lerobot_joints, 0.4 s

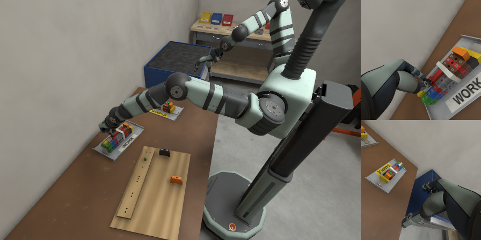R joints 150 19 54 123 55 -4 8, 460 -87 278, 0 0 -100, 100 0 0, 81, tips 13 -10 103, 18 89 104, 3 89 105, -11 90 102. L joints 110 22 -16 59 -17 -11 -6, 655 443 88, 2 1 -100, -99 -14 -2, 1, tips 13 -29 105, 13 -49 106, 6 -37 57, -8 -34 51. Torso joints 780. Base. Camera 72 726 718, 40 -62 -68, -82 -58 5
{"right_j1.pos": 150.1, "right_j2.pos": 18.9, "right_j3.pos": 53.9, "right_j4.pos": 122.9, "right_j5.pos": 55.2, "right_j6.pos": -4.1, "right_j7.pos": 8.2, "right_grip.pos": 100, "right_thumb_x.pos": 12.5, "right_thumb_y.pos": -10.3, "right_thumb_z.pos": 103.3, "right_index_x.pos": 17.8, "right_index_y.pos": 89.0, "right_index_z.pos": 104.3, "right_middle_x.pos": 3.3, "right_middle_y.pos": 89.5, "right_middle_z.pos": 105.3, "right_ring_x.pos": -10.5, "right_ring_y.pos": 89.9, "right_ring_z.pos": 102.2, "left_j1.pos": 110.4, "left_j2.pos": 21.9, "left_j3.pos": -16.4, "left_j4.pos": 58.9, "left_j5.pos": -17.2, "left_j6.pos": -11.2, "left_j7.pos": -5.9, "left_grip.pos": 1, "left_thumb_x.pos": 13.0, "left_thumb_y.pos": -29.1, "left_thumb_z.pos": 104.8, "left_index_x.pos": 13.2, "left_index_y.pos": -48.8, "left_index_z.pos": 105.6, "left_middle_x.pos": 5.5, "left_middle_y.pos": -36.7, "left_middle_z.pos": 56.8, "left_ring_x.pos": -8.1, "left_ring_y.pos": -34.5, "left_ring_z.pos": 50.7, "t1.pos": 779.9, "forward.pos": 0.0, "left.pos": 0.0, "turn_left.pos": 0.0}

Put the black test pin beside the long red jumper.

{"right_j1.pos": 150.1, "right_j2.pos": 18.9, "right_j3.pos": 53.9, "right_j4.pos": 122.9, "right_j5.pos": 55.2, "right_j6.pos": -4.1, "right_j7.pos": 8.3, "right_grip.pos": 100, "right_thumb_x.pos": 12.5, "right_thumb_y.pos": -10.2, "right_thumb_z.pos": 103.3, "right_index_x.pos": 17.8, "right_index_y.pos": 89.0, "right_index_z.pos": 104.3, "right_middle_x.pos": 3.3, "right_middle_y.pos": 89.5, "right_middle_z.pos": 105.3, "right_ring_x.pos": -10.6, "right_ring_y.pos": 89.9, "right_ring_z.pos": 102.2, "left_j1.pos": 109.4, "left_j2.pos": 22.1, "left_j3.pos": -16.1, "left_j4.pos": 58.5, "left_j5.pos": -17.2, "left_j6.pos": -10.7, "left_j7.pos": -5.9, "left_grip.pos": 0, "left_thumb_x.pos": 13.7, "left_thumb_y.pos": -36.0, "left_thumb_z.pos": 103.1, "left_index_x.pos": 14.2, "left_index_y.pos": -42.0, "left_index_z.pos": 103.6, "left_middle_x.pos": 5.5, "left_middle_y.pos": -36.7, "left_middle_z.pos": 56.9, "left_ring_x.pos": -8.1, "left_ring_y.pos": -34.5, "left_ring_z.pos": 50.8, "t1.pos": 779.9, "forward.pos": 0.1, "left.pos": 0.0, "turn_left.pos": 0.0}
